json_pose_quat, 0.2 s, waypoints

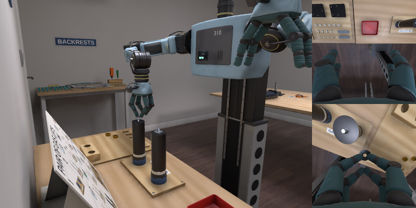R 372 -133 193, 0 -1 -100, 43 -90 1, 9, tips 18 -10 130, 19 15 130, -19 6 130, -19 -5 130. L 321 371 412, 0 0 -100, 0 -100 0, 112, tips 19 66 131, 19 -66 131, -19 -66 131, -19 66 131. Base. Camera 758 632 416, -50 -84 -21, -86 51 0
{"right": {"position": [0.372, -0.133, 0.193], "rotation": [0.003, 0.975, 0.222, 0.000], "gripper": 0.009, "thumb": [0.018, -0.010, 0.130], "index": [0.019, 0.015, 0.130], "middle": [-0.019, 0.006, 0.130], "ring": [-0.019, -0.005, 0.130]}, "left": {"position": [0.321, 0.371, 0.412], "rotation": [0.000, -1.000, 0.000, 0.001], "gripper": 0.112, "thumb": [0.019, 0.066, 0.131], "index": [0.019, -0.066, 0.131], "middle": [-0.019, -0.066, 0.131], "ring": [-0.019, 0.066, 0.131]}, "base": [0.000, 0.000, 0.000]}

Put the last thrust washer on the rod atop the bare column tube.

{"right": {"position": [0.381, -0.089, 0.213], "rotation": [0.000, 0.975, 0.222, 0.001], "gripper": 0.000, "thumb": [0.018, -0.002, 0.127], "index": [0.019, 0.003, 0.125], "middle": [-0.019, -0.007, 0.124], "ring": [-0.019, 0.008, 0.124]}, "left": {"position": [0.321, 0.372, 0.412], "rotation": [-0.001, -1.000, 0.000, 0.001]}}
